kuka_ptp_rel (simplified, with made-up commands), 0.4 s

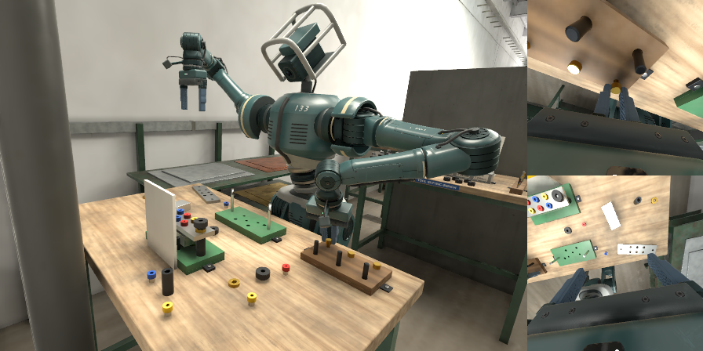R joints -12 128 44 114 -45 96 -134, 324 -263 376, 0 0 -100, 0 -100 0, 110. L joints 80 79 -105 138 -90 81 -107, 207 265 47, -34 -9 -94, 26 -97 0, 17. Torso joints 428. Base. Camera 854 651 402, -68 -69 -25, -72 69 5

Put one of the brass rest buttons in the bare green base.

R: PTP_REL {A1 -0.08, A2 -0.09, A3 -0.08, A4 0.13, A5 -0.12, A6 -0.14, A7 0.01}
L: PTP_REL {A1 7.01, A2 -9.03, A3 4.93, A4 -1.60, A5 17.15, A6 5.76, A7 7.27}
L: GRIP(0.0)
SET_torso({t1 1.1})
